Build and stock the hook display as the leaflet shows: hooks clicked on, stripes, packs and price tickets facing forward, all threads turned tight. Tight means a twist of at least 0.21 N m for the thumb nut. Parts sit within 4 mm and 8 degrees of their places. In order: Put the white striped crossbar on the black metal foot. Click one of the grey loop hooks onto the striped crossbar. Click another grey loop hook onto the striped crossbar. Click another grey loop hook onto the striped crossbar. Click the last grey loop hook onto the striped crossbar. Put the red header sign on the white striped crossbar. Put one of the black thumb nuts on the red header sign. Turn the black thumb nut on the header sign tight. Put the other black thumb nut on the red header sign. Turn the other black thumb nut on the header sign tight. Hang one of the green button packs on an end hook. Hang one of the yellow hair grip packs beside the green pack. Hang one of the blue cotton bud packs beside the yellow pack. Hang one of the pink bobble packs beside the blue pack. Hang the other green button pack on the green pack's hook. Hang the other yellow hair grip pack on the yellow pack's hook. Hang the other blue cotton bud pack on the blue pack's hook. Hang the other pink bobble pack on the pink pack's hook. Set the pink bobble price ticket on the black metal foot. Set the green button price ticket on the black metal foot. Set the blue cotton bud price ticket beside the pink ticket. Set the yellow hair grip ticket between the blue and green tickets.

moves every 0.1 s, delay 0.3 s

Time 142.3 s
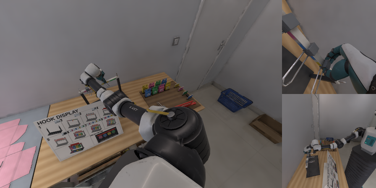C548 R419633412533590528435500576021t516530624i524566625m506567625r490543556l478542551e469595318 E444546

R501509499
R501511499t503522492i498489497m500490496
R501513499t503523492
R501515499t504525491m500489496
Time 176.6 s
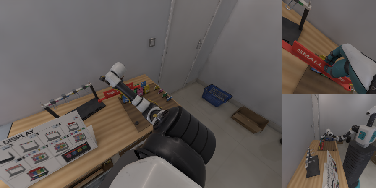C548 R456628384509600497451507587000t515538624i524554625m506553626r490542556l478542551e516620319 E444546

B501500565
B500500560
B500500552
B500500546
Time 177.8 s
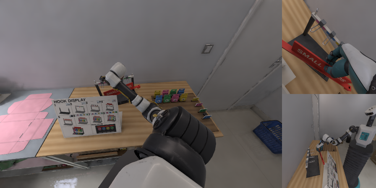C548 R456628384509600497451507587000t515538624i524554625m506553626r490542556l478542551e516620320 E444546

R499496499
R497487503500502500500
R494476508500504500500
R489466516500505500500t500515495m500491496r500501499
R486461524500506501500
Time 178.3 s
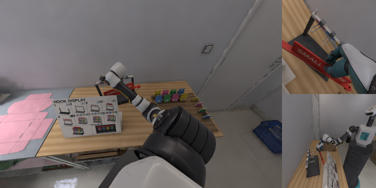C548 R456627384509600497452507587000t515538624i524554625m506553626r490542556l478542551e514620320 E444546

R482461535502506502500
R479466544503506503500
R479474548504505504500
R481481546505504505500
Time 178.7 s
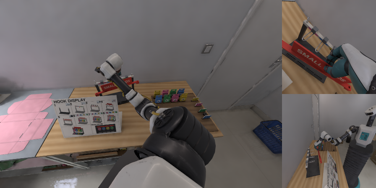C548 R451614393507600496459507591000t515538624i524554625m507553626r490543556l478542551e500610326 E444546

R484489541505504505500
R488496533505503504500
R493506519
R497511506
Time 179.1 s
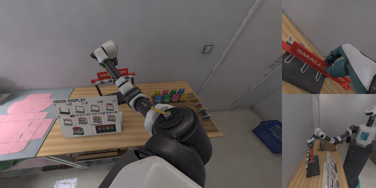C548 R443604413501600500465500594000t515538624i524553625m507553626r490543556l478542551e487594332 E444546

R500508500
R501502498
R501499498501501500500
hold
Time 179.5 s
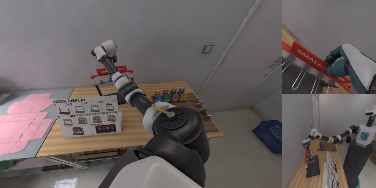C548 R440608420499600503467497594000t515538624i524553625m507553626r490543556l478542551e486592332 E444546

R500498498
hold
hold
hold
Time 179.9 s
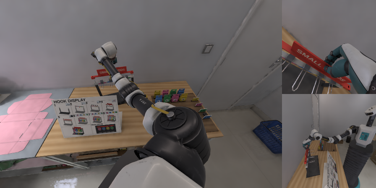C548 R440608420499600504467496594000t515538624i524553625m507553626r490543556l478542551e486593332 E444546

R501497497t501516494i498494498
hold
hold
hold
R500498499501498499500
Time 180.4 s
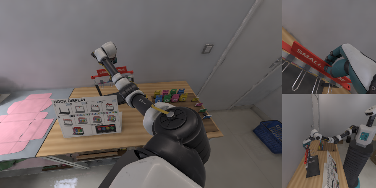C548 R440608420499600504467496594000t515538624i524554625m507553626r490543556l478542551e486593332 E444546

R500499499501497498500
R500499499501497498500
R500499499
R500499498501499499500
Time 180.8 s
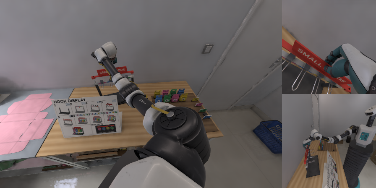C548 R440608420500600505465496594000t515538624i524554625m507553626r490543556l478542551e486593332 E444546

hold
R500498498
hold
hold
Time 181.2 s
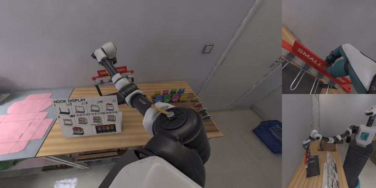C548 R440609421502600506463496593000t515538624i524554625m507553626r490543556l478542551e485593331 E444546

R501499498500499501500
R501500498501497502500
R501501498
R500501498500499501500
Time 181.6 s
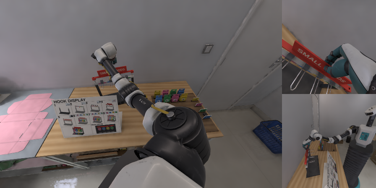C548 R440609421501600505463495593000t515538624i524554625m507553626r490543556l478542551e486593332 E444546

R500501498
R500501498
R500500498
Rm498491494
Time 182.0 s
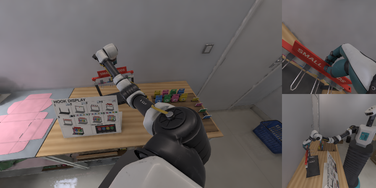C548 R440611421500600506461495592000t515538624i524554625m507553626r490543556l478542551e487595332 E444546

hold
hold
R501499498
R501501498
